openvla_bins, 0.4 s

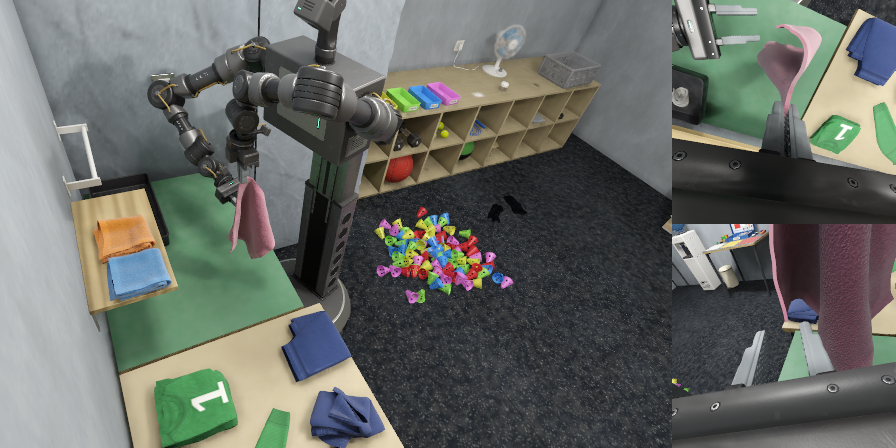R -299 -53 1476, 69 70 -18, -63 47 -62, 34. L -274 -135 1252, -14 71 69, 58 63 -53, 3. Base. Camera 2058, 15 -71 -69

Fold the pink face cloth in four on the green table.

132 132 126 128 128 128 79 128 128 128 128 128 128 1 128 128 128
